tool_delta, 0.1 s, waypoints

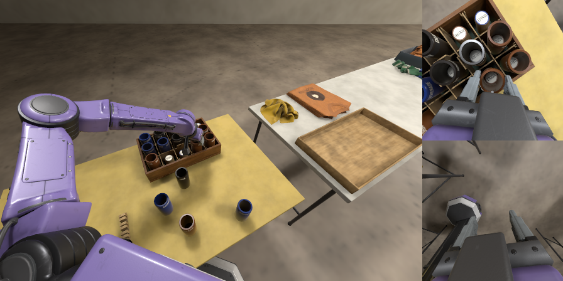R 595 483 2, 0 100 0, 92 0 -39, 72. L -73 582 509, 12 91 39, 95 0 -31, 53. Base. Head 18 49. Camera 702, 0 75 66, 100 0 0

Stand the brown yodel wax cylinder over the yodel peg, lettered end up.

R500500500500501500500 L496500506500499500493 B500500500 E495500
